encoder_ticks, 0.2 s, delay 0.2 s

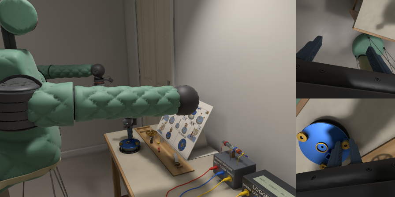R joints 85 6 -104 106 -100 77 -48, 554 223 53, 0 0 -100, 51 86 0, 17. L joints 109 98 -110 136 87 -91 39, 460 504 212, 0 0 -100, 0 -100 0, 100. Torso joints 690. Base. Camera 178 -965 615, 37 89 -26, 92 -40 -5
3014,2118,861,3257,912,2926,1507,17,3292,3159,799,3597,3042,1013,2491,100,690,0,0,2048

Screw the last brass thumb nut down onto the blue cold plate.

2985,2125,891,3258,891,2960,2070,0,3294,3159,801,3597,3044,1010,2491,100,688,0,0,2048
